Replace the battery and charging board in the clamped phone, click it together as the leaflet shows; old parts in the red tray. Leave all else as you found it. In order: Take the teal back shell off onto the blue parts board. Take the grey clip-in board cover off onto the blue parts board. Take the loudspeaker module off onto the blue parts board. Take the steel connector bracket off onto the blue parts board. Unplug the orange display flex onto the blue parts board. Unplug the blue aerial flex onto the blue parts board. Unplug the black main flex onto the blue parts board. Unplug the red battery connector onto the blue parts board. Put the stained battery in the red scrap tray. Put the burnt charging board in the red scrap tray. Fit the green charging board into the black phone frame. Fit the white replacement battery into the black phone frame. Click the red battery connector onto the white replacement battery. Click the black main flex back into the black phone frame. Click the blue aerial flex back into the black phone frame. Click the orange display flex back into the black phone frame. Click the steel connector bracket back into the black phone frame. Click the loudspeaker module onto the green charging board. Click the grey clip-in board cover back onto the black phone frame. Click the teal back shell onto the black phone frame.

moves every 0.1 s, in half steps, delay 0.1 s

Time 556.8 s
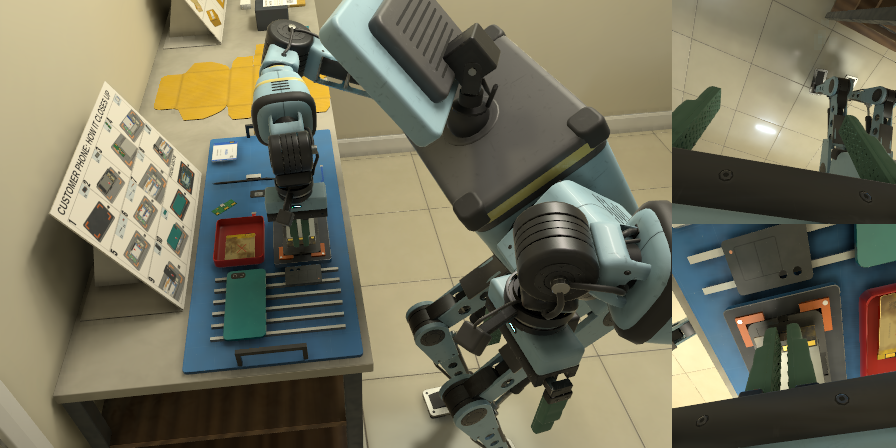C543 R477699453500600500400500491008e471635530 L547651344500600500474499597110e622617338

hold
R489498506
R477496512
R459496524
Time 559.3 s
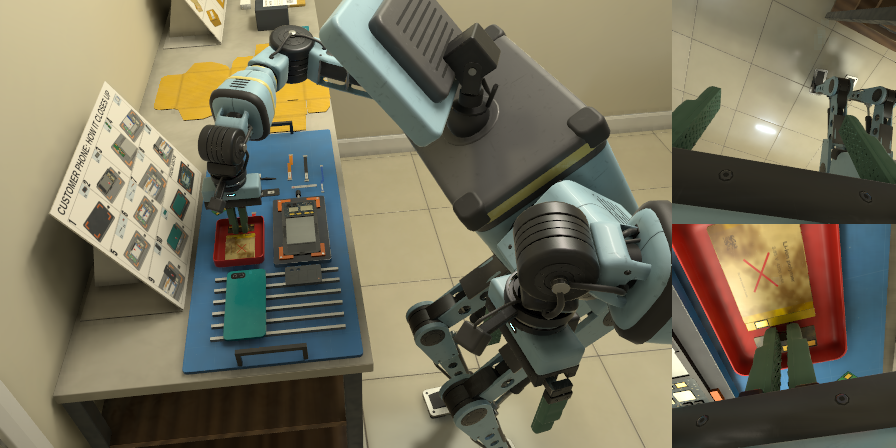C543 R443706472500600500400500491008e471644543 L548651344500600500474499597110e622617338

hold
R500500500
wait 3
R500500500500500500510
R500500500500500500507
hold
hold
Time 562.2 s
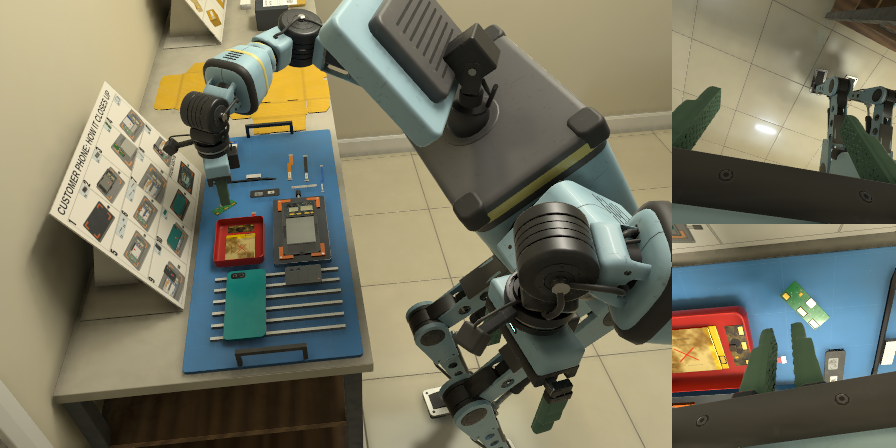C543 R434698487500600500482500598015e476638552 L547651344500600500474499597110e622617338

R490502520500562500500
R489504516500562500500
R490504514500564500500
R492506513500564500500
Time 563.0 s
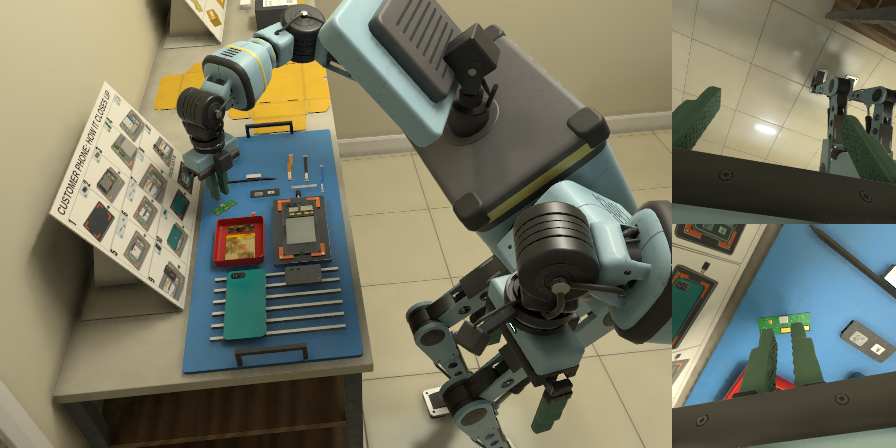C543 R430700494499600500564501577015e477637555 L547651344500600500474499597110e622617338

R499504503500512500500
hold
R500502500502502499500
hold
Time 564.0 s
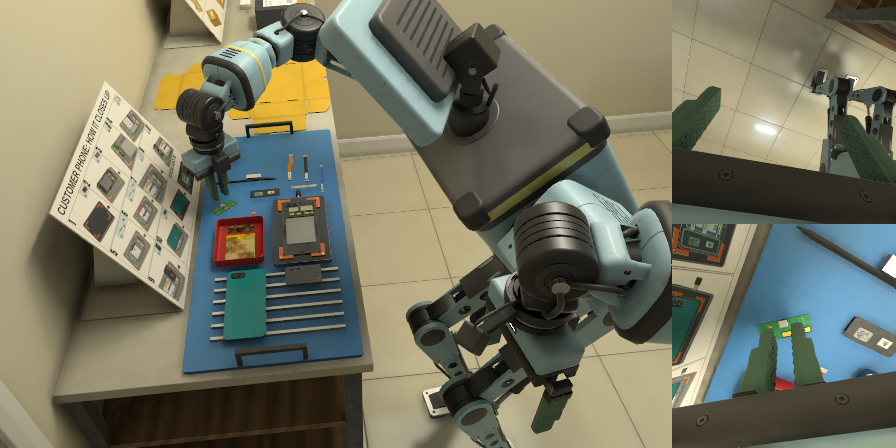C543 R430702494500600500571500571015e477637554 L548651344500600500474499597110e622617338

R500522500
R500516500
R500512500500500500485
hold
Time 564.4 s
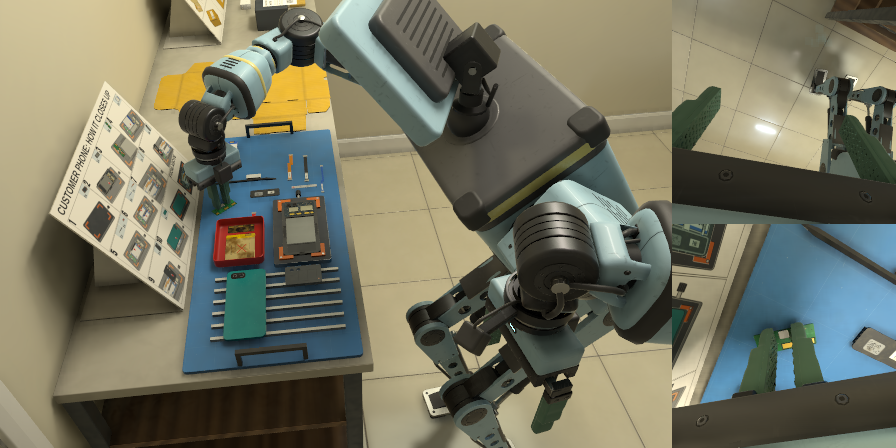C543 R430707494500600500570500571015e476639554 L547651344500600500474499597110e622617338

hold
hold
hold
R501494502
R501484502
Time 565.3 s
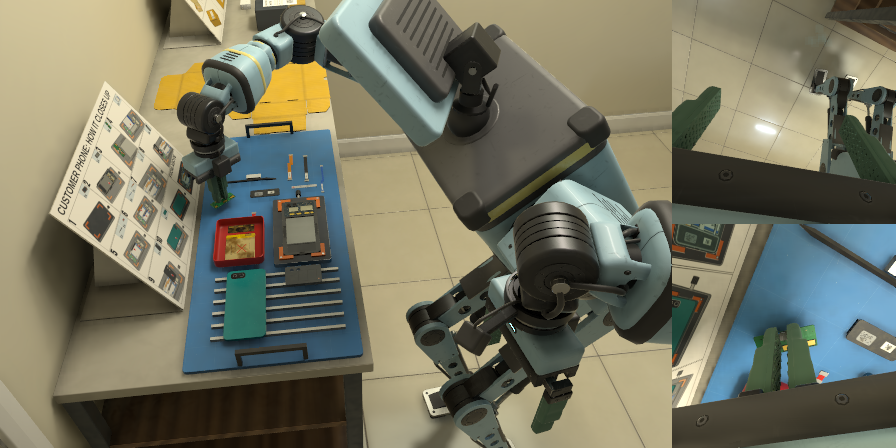C543 R430702493500600500569500573008e477638554 L547651344500600500474499597110e622617338

R524488477500456500500
R532490470500444500500
R541492465500440500500e499490492
R544494460500438500500
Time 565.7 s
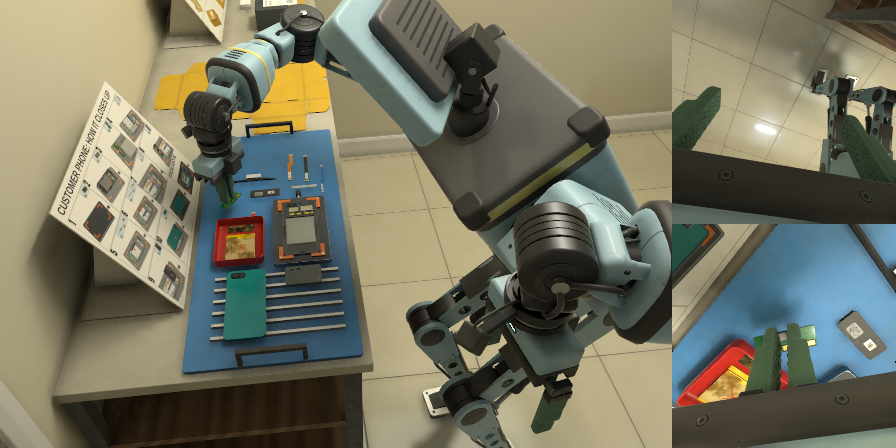C543 R436699488500600500539500592008e477637554 L547651344500600500474499597110e622617338

R546494460500438500500
R546498460499438498500
R546498460499438498500
R548498459499438498500
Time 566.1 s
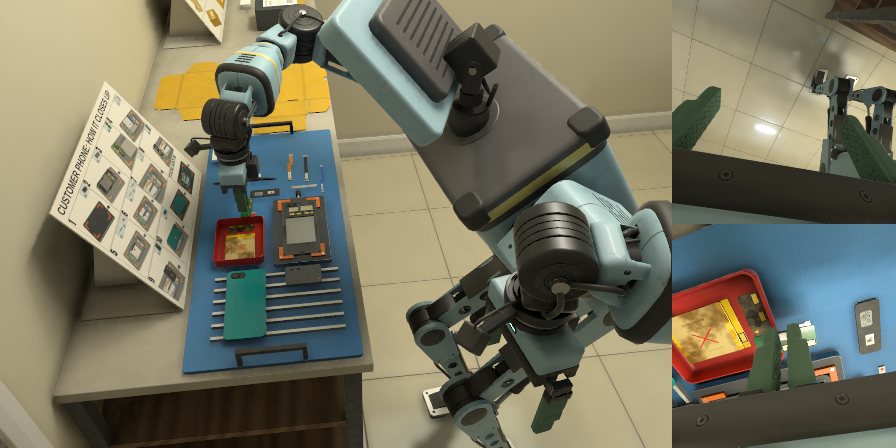C543 R446698479500600500493500600008e476636551 L547651344500600500474499597110e622617338

R548498459500438500500e493496479
R546500460500438500500e494492475
R546500460500438500500e494492477
R546500460499438498500
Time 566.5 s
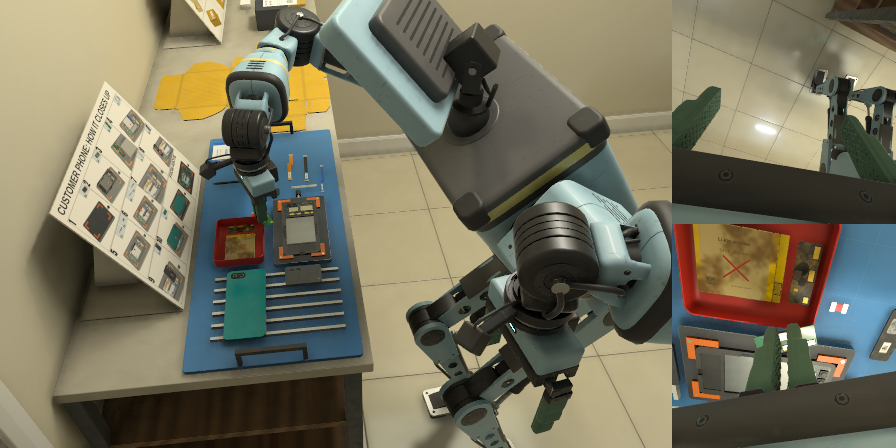C543 R456698471500600500448500585008e475635546 L547651344500600500474499597110e622617338

R546500460499438498500
R546502460499438498500
R544502462498438501500
R541502463498438501500
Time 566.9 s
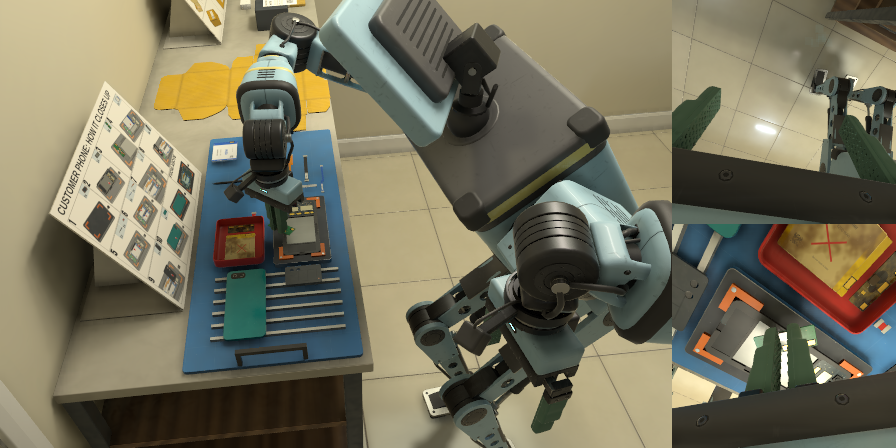C543 R466698462500600500414500552008e472635539 L547651344500600500474500597110e622617338

R536502467500438500500e494498468
R531504473500440500500
R525504479500450500500
R520504483499462498500
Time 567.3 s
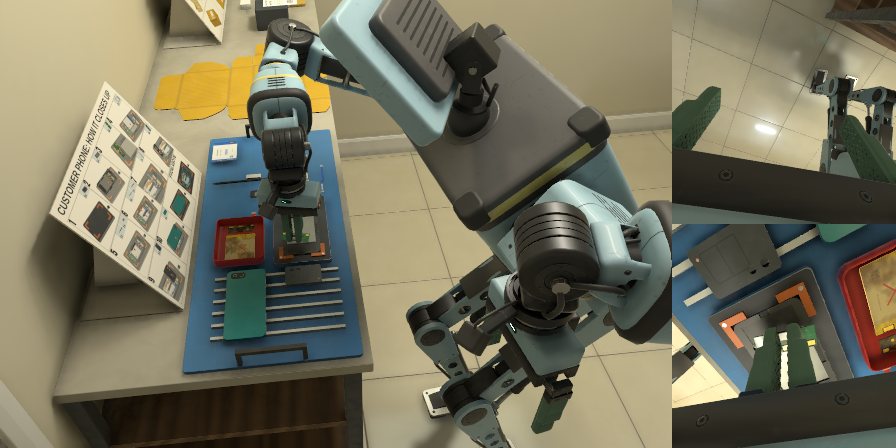C543 R474699455500600500400500509008e471635533 L548651344500600500474499597110e622616338

R513504489499476498500
R508504493500486500500
R505502496500492500500
hold
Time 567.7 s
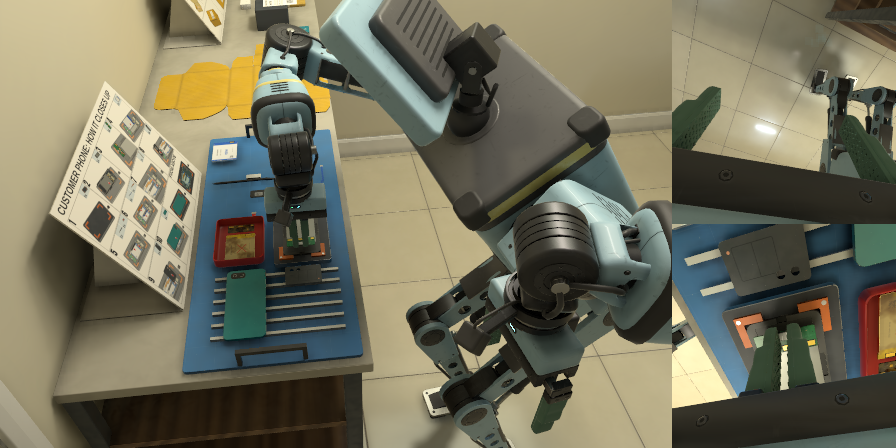C543 R476699453500600500400500492008e470637530 L547651344500600500474499597110e622616338

hold
R500502500500500500500
hold
hold
hold
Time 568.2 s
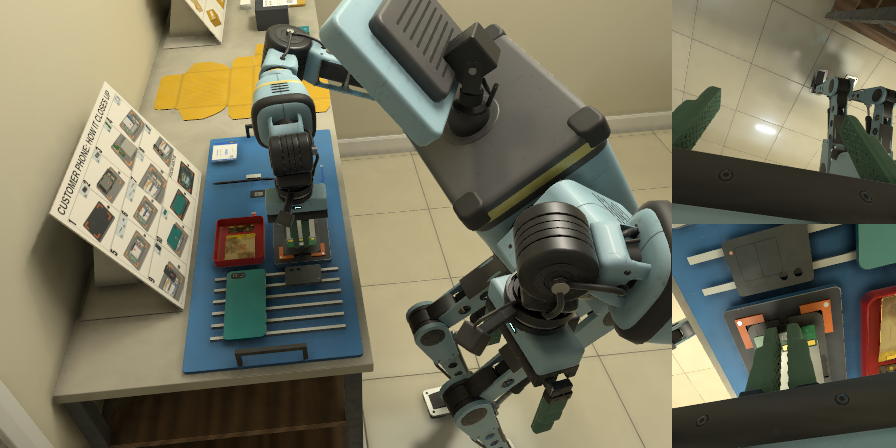C543 R477700453500600500400500491008e470637530 L547651344500600500474499597110e622616338

R500508500495500497500
R500514500490500495500
R500516500492500496500
R500512500
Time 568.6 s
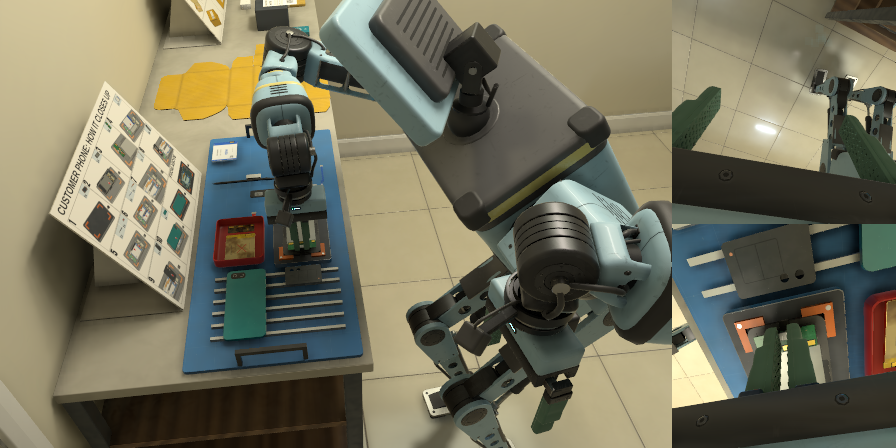C543 R477702453503600496400502491008e470639532 L547651344500600500474499597110e622616338

R500510500
hold
R500502500
hold
R496502501
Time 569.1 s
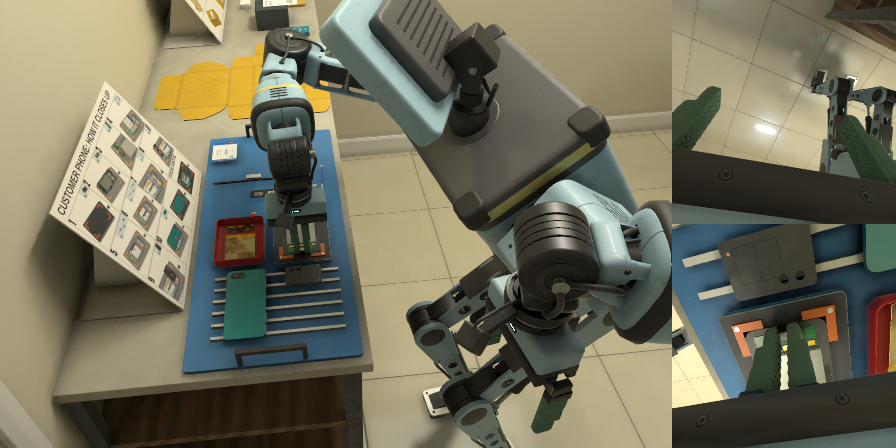C543 R477703453503600495400502491008e470640532 L547651344500600500474499597110e622616338

R493502504
hold
hold
R497504503506500504500
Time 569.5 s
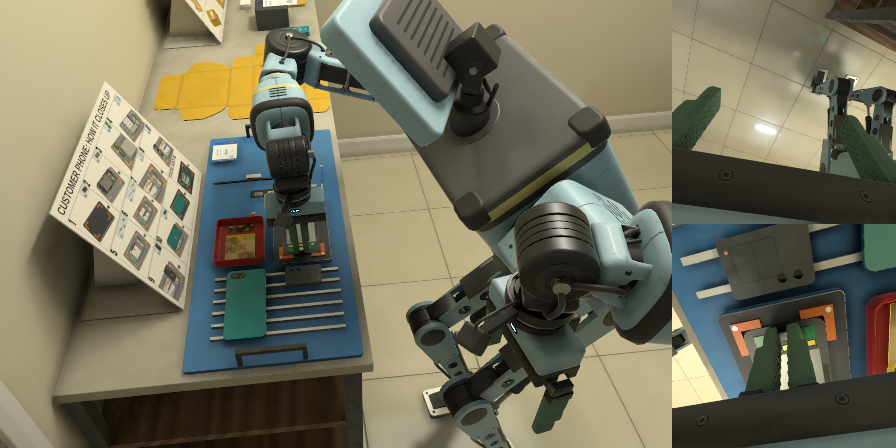C543 R476703453503600495400503490008e470641533 L548651344500600500474499597110e622616338

R496506501511500507500
hold
hold
hold
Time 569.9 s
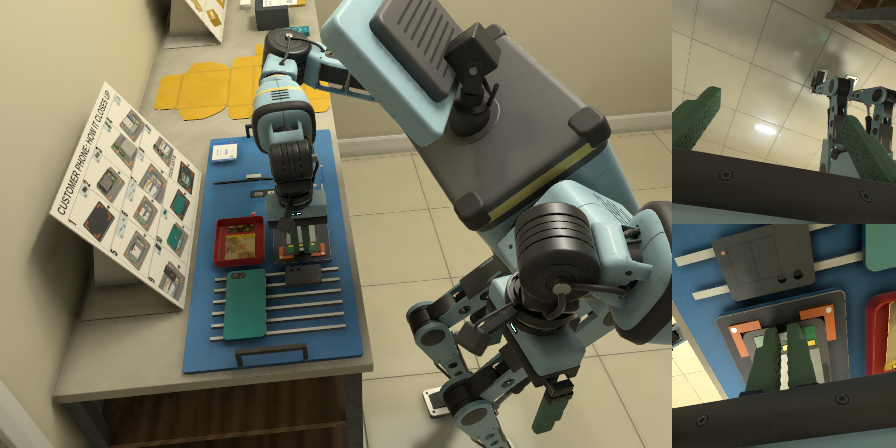C543 R476704453501600500400501491008e470639530 L548651344500600500474499597110e622616338

R498502501
R500502500501500502510
R501500497501500502507
R499500498
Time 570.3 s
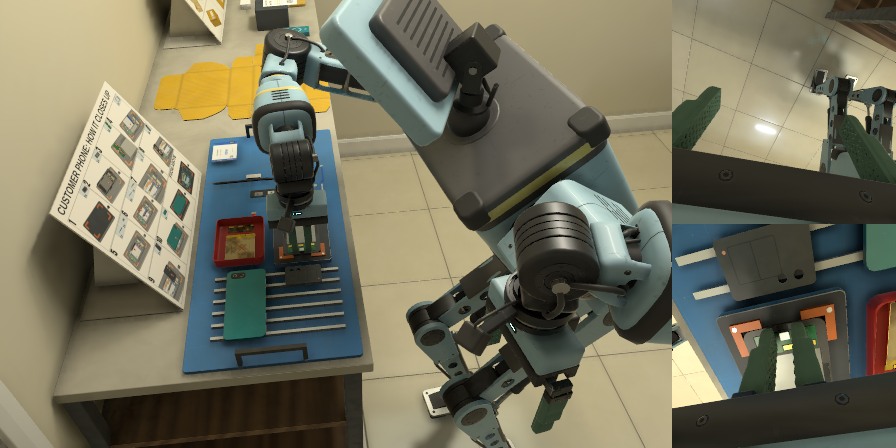C543 R476704453500600500400500491018e470639530 L548651344500600500474499597110e622616338

hold
hold
R500492500
R499484503500500500540
R490480520500500500540
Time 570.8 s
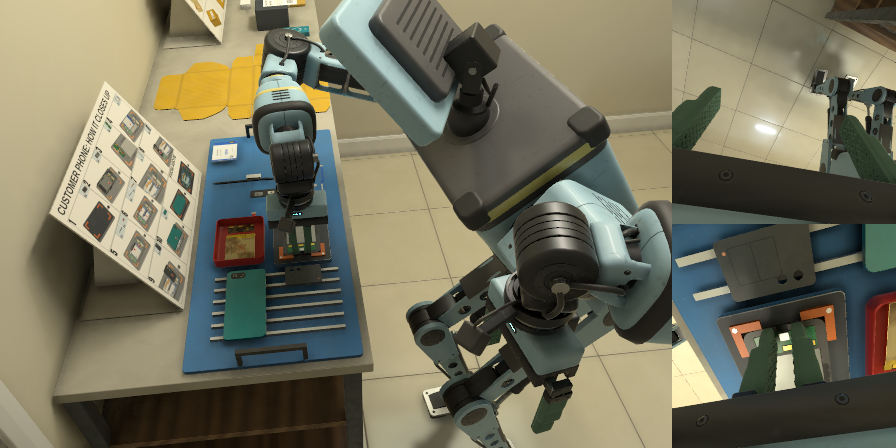C543 R476703453500600500400500491015e470639530 L547651344500600500474499597110e622616338

R478482541500500500540e510490543
R464486564500500500538e515494565
R455490580e519502578
R450492586
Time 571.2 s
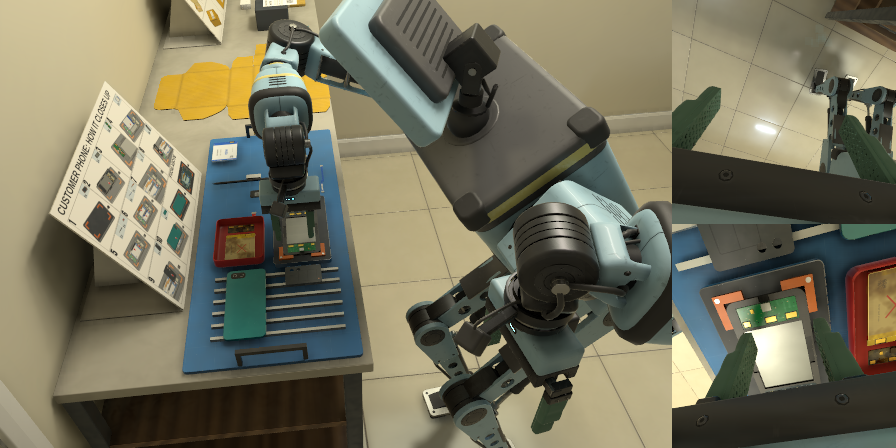C543 R472699461500600500400500490060e472637539 L547651344500600501474499597110e622617338

R451494588
R449498588502500499500
R449498588
R451498588e534510565
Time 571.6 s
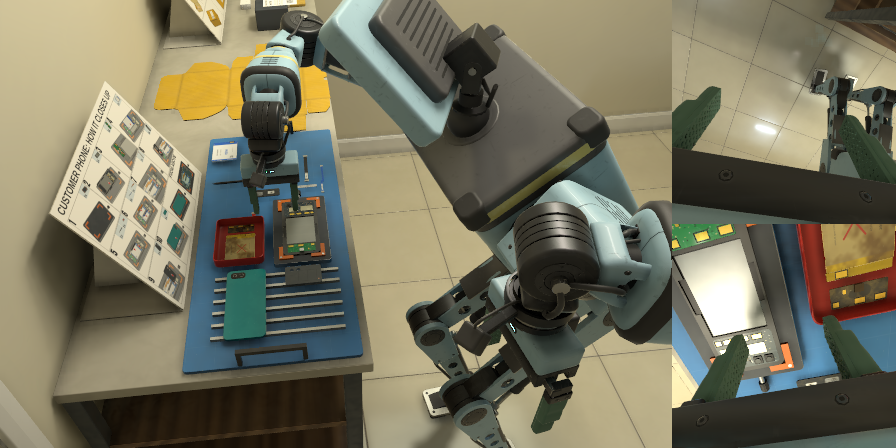C543 R461698480500600500400500490070e477641556 L547651344500600501474499597110e622617338

R451498588
R451500588
R449500588
R449502588
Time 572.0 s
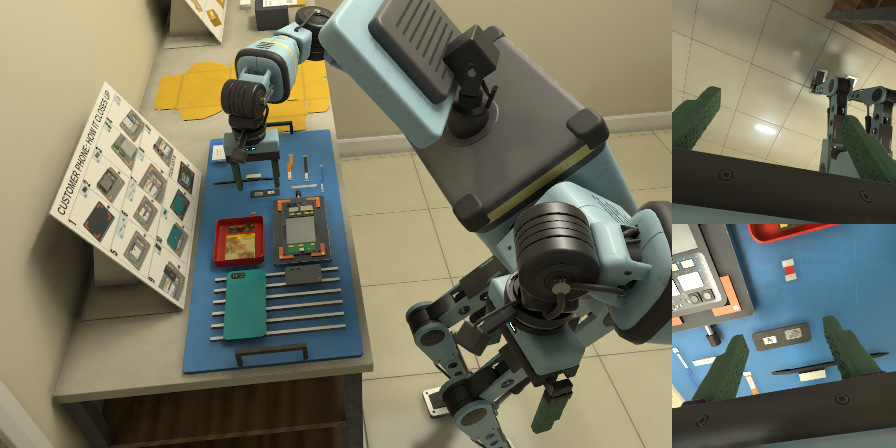C543 R450698500500600500400500490070e484644569 L547651344500600501474499597110e622617338

R449502588e525508532
R449502588e524504528
R451502588
R453506587
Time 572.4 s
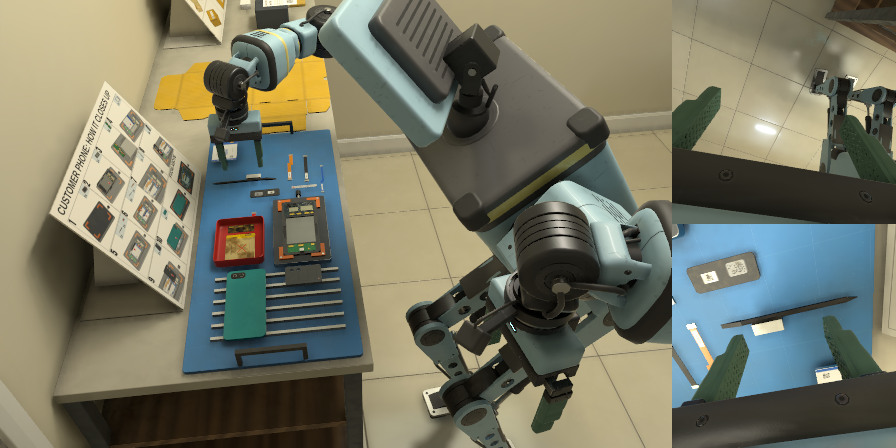C543 R438698519500600500400500490070e490646577 L547651344500600500474499597110e622617338

R452506583
R457506573
R467506559
R479506539
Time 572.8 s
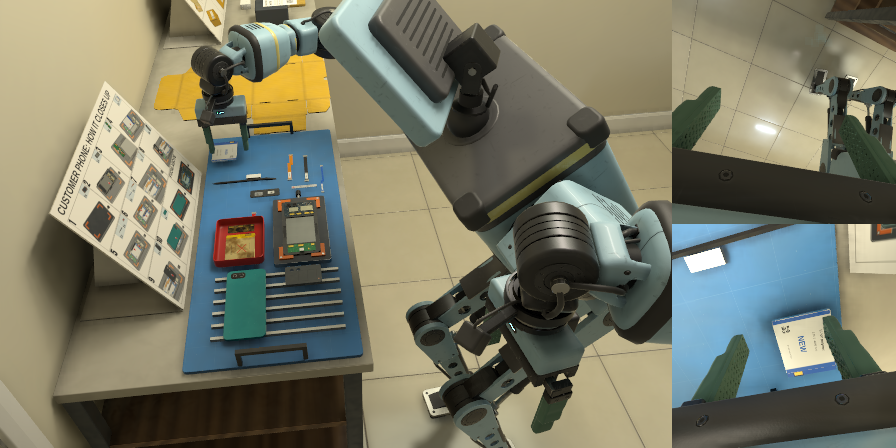C543 R428699537500600500400500490070e493649580 L547651344500600500474499597110e622617338

R486506521
R493504511
R496502506
hold
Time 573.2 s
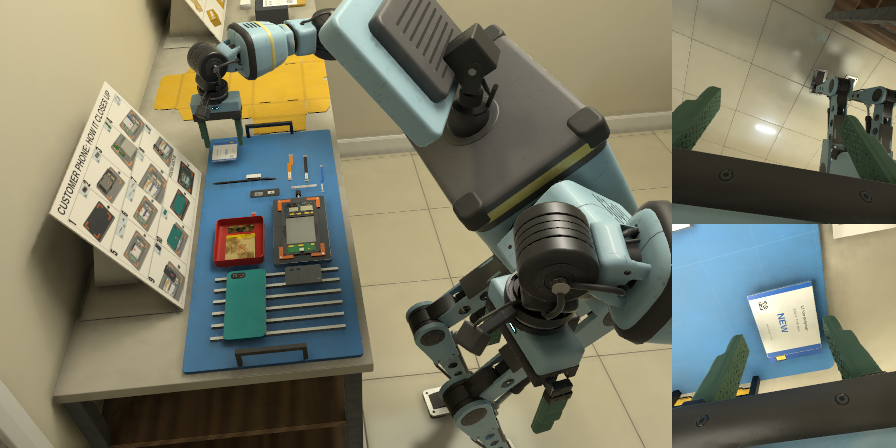C543 R425700543500600500400500490070e493650580 L547651344500600500474499597110e622617338

hold
hold
R497510499
R496522499502500499500
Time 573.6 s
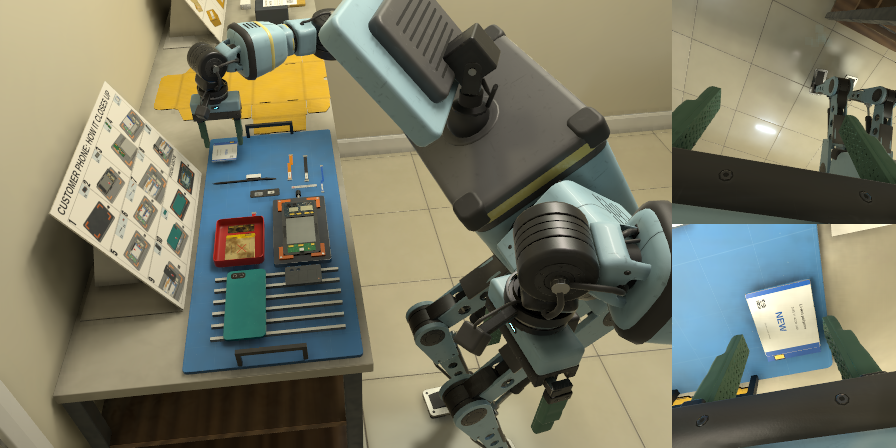C543 R425701543500600500400500491070e493650580 L547651344500600500474499597110e622617338

R496522499
R498516501
R500510500
R500508500
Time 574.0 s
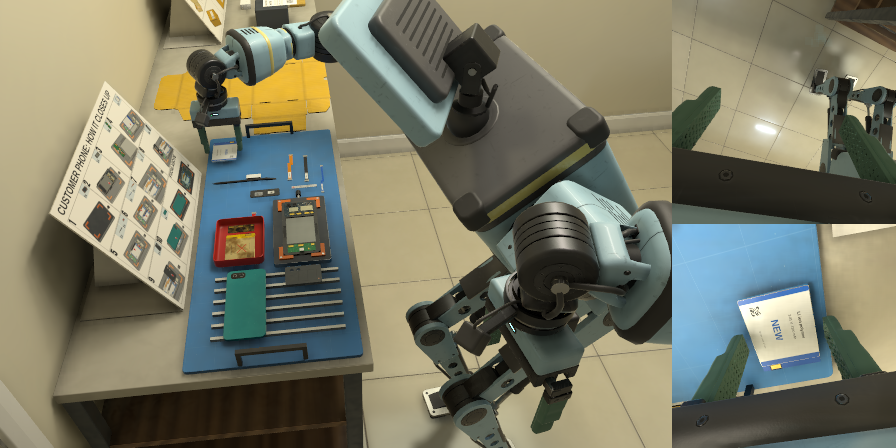C543 R424705543500600501400500491070e492651579 L547651344500600500474499597110e622617338

Re502494499
R500502500
hold
R500500500500500500478
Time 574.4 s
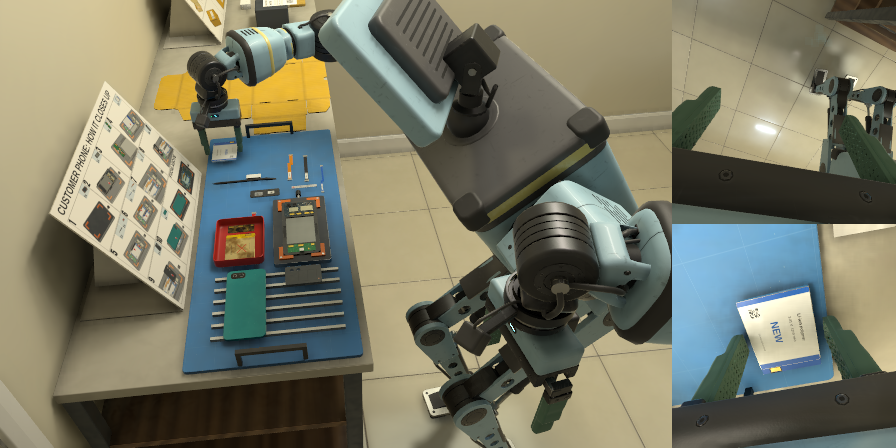C543 R424705543500600501400500491070e492650579 L547651344500600500474499597110e622617338

hold
hold
hold
hold
R500494500
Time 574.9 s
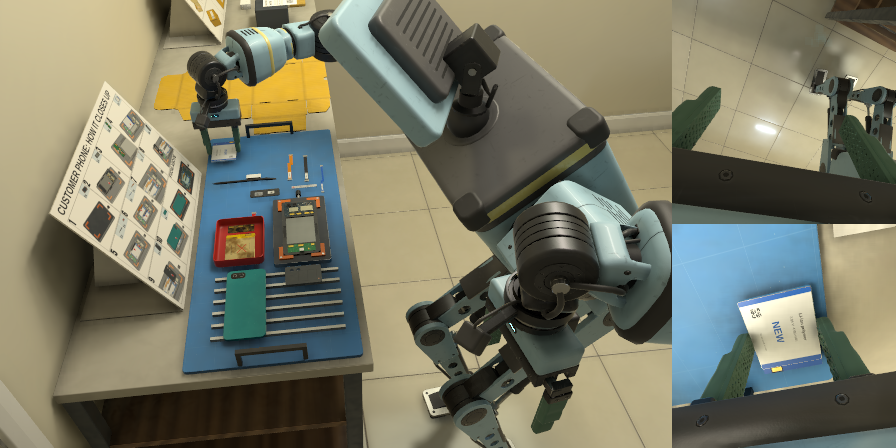C543 R424705543500600501400500491059e492650579 L547651344500600500474499597110e622617338

R500488500
R500482500
R503478497
R513478481
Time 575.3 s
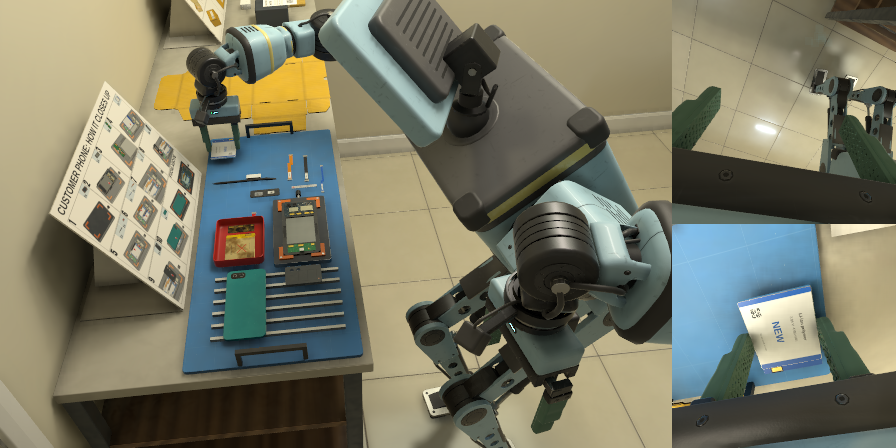C543 R424703543500600501400500491059e492650579 L547651344500600500474499597110e622617338

R525480462
R538484443
R550490427
R555494419e496488493
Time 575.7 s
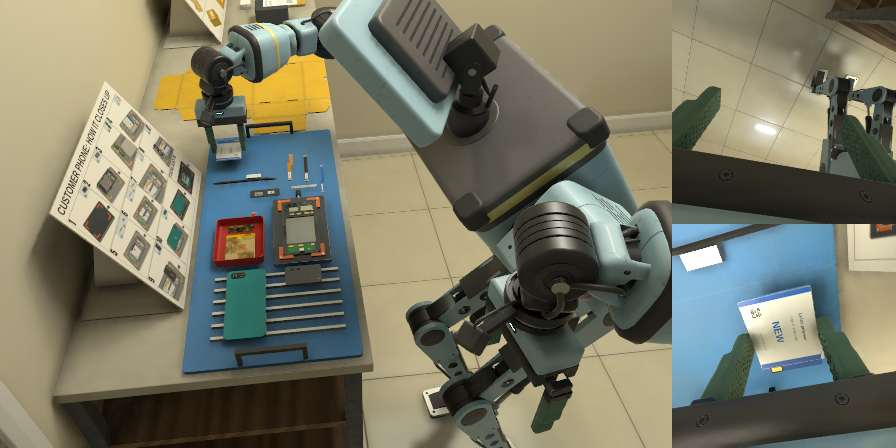C543 R430699534500600501400500491059e492649580 L547651344500600500474500597110e622617338

R555494417
R555494417
R555498419
R555498419497500499500
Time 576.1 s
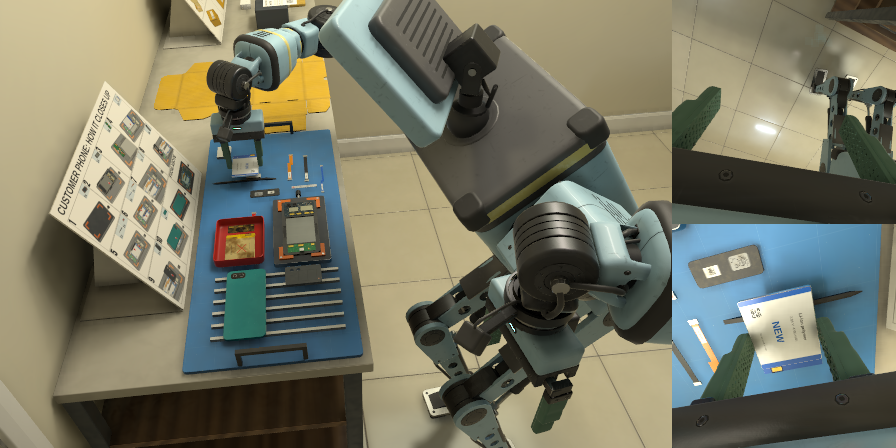C543 R443698516500600501400500491059e490646577 L547651344500600500474499597110e622617338

R557498416e477482470
R557500416
R555500417
R555502419
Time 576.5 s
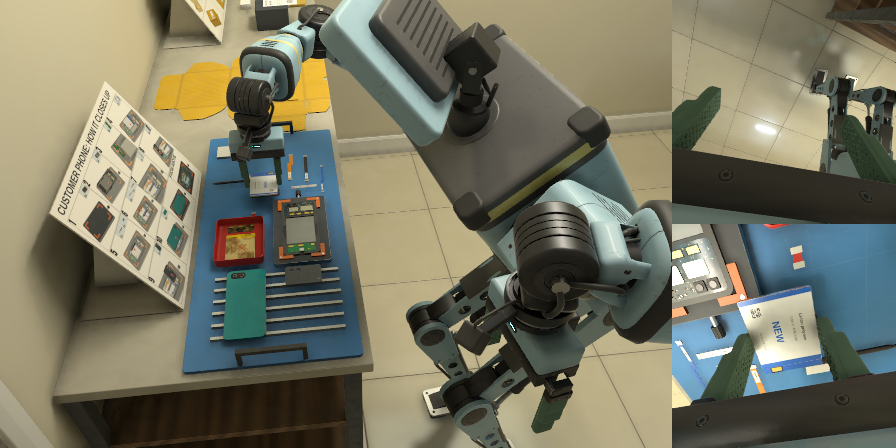C543 R455698497500600501400500491059e485643570 L548651344500600500474500597110e622616338

R555500419e469484445
R553500419e470482440
R552502422e472480434
R545504432
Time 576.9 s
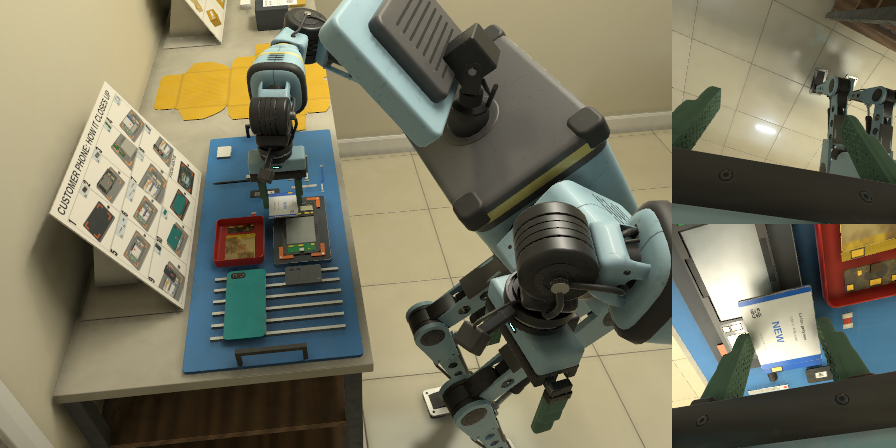C543 R467698480500600500400500491059e478640558 L547651344500600500474500597110e622617338

R537504446
R524504465
R515506480
R507504489
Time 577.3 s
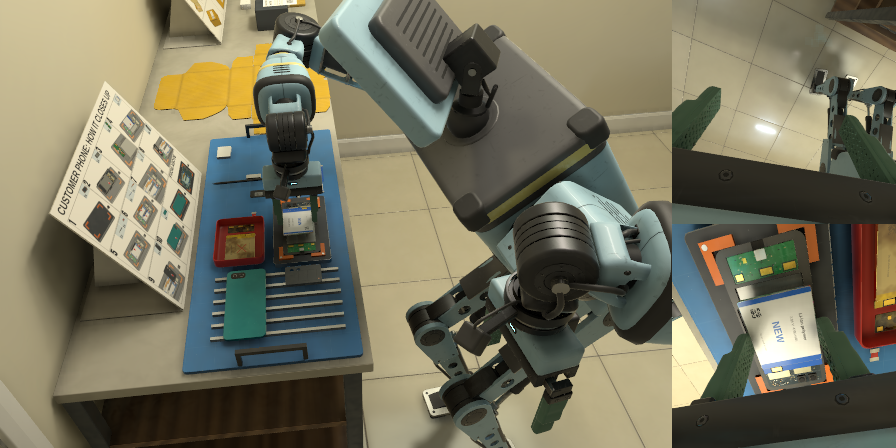C543 R474699469500600500400500491059e474638547 L547651344500600500474500597110e622617338

hold
R501500497
hold
hold
hold
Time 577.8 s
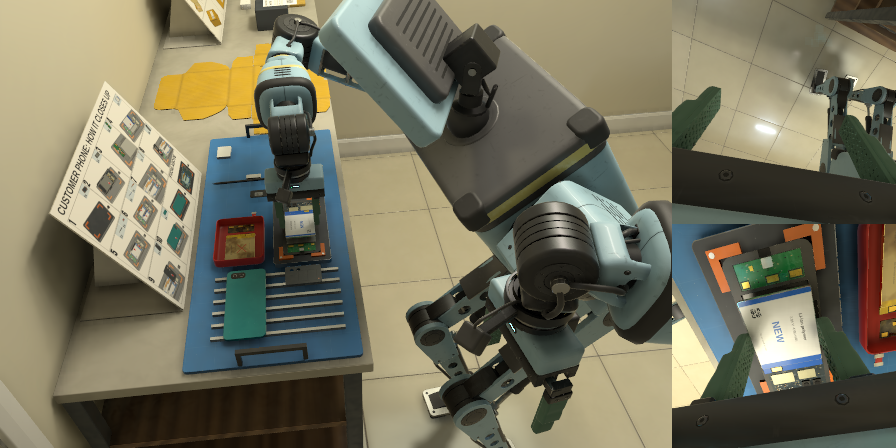C543 R475700468500600500400500491059e473638545 L547651344500600500474499597110e622617338

R501508497497500497500
R503514497496500495500
R504516499
R502512499
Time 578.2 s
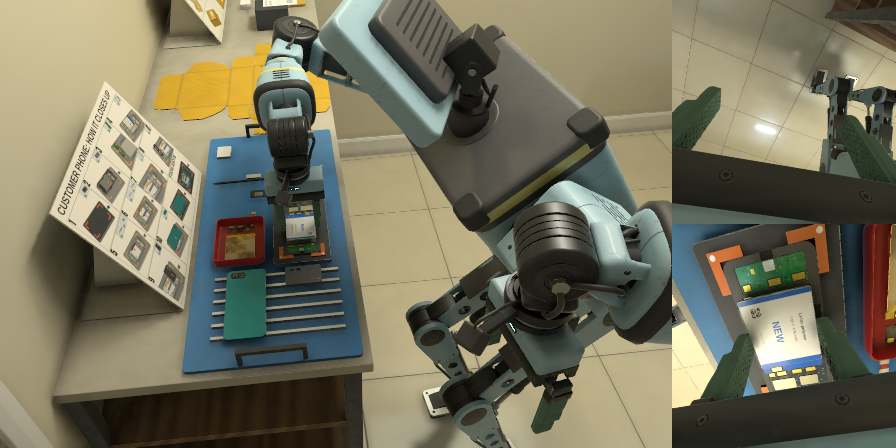C543 R475701468503600498400502491059e473639546 L547651344500600500474499597110e622617338

R500508500
R500506500
hold
hold
R497502503
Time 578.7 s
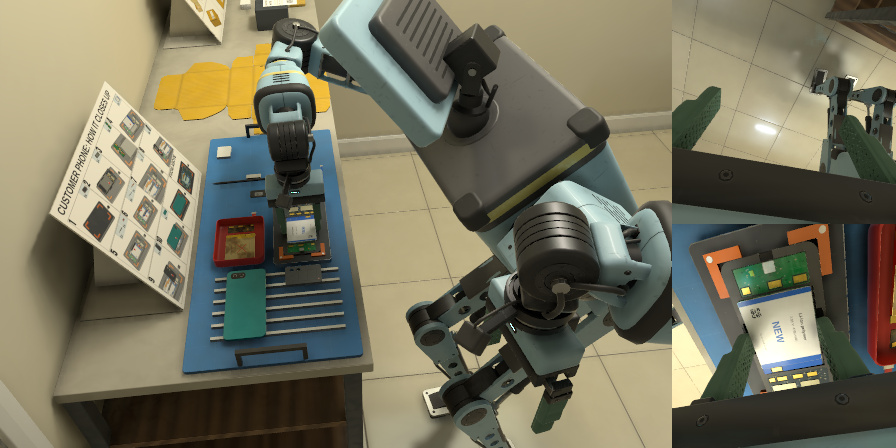C543 R475703468503600499400502491059e473641545 L547651344500600500474499597110e622617338

R494502506
hold
hold
R498504501501500504500
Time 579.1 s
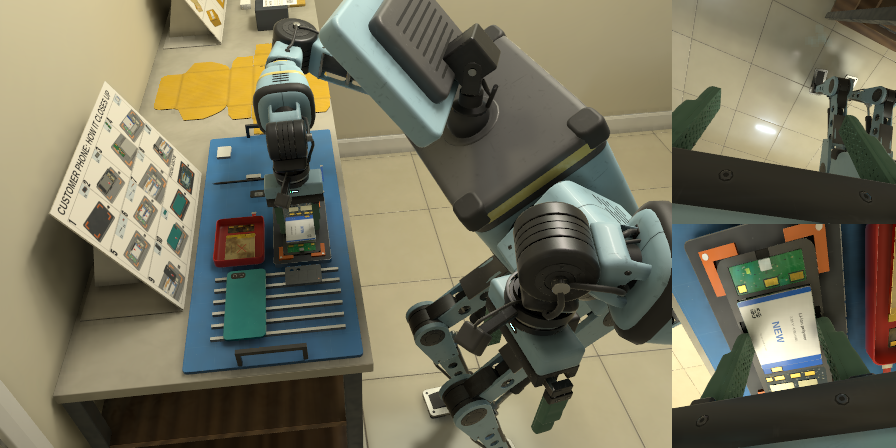C543 R475703468503600498400502491059e473641546 L548651344500600500474499597110e622617338

R498504501504500505500
R498504501
R498504501501500502500
hold
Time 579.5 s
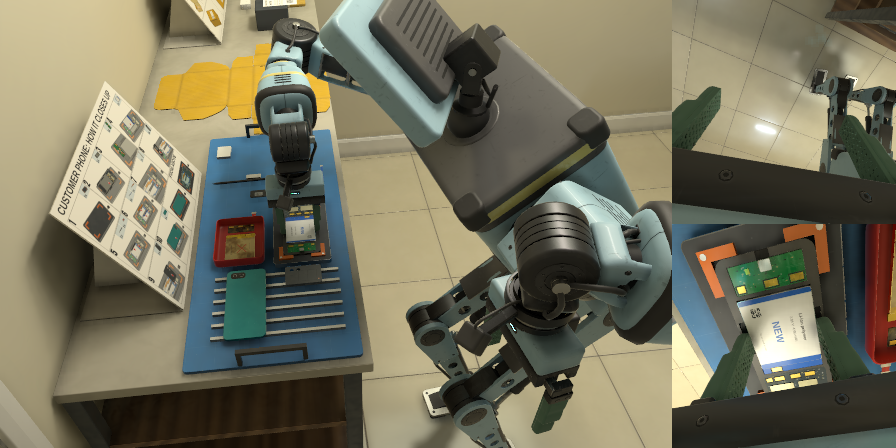C543 R475704468500600500400500491059e473640545 L548651344500600500474499597110e622617338

hold
R500502500
R499500498500500500510
R499500498500500500507
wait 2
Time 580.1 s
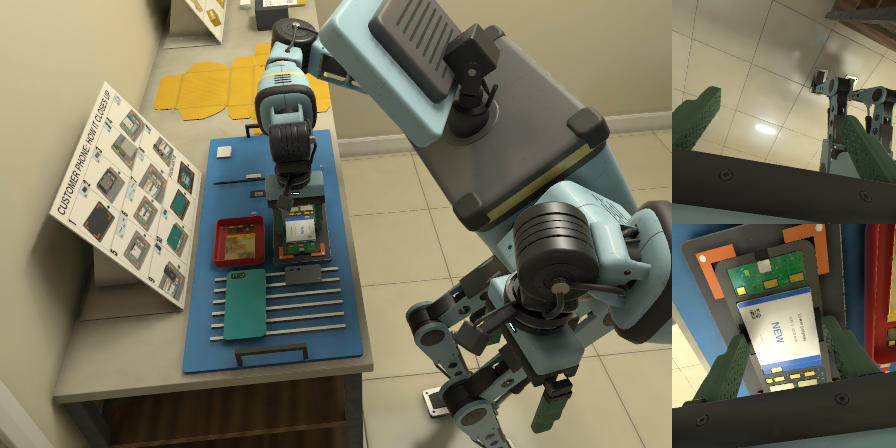C543 R475704468500600500400500491066e473640545 L547651344500600500474499597110e622617338

hold
R500492500
R499482503500500500460
R486476509500500500460
R468478519500500500467e509490522
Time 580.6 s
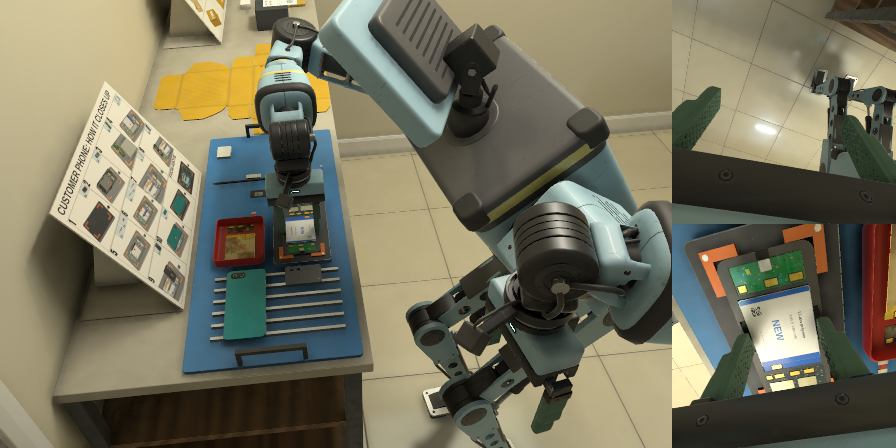C543 R475702468500600500400500491052e473640545 L547651344500600500474499597110e622617338

R448482534e513496532
R432488543e513506538
R427496547e511512534
R429502547e510514530
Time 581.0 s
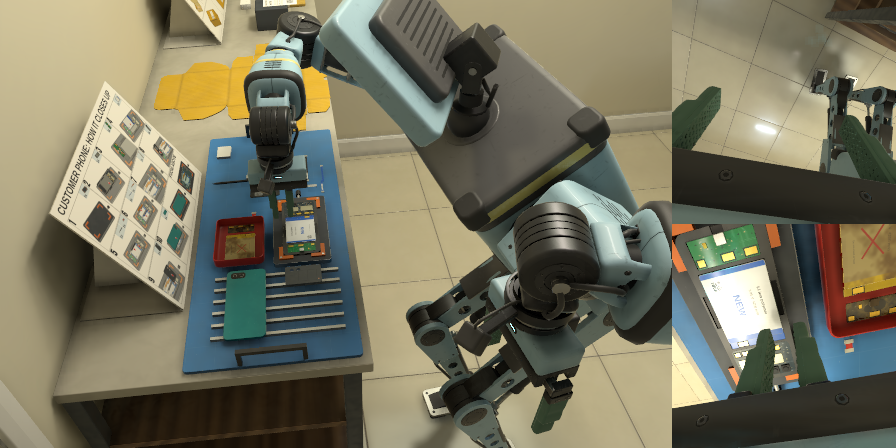C543 R464698475500600500400500491019e475639551 L548651344500600500474499597110e622617338

R440506541500500500500e508512523
R451508531e504508513
R466512519
R481512513
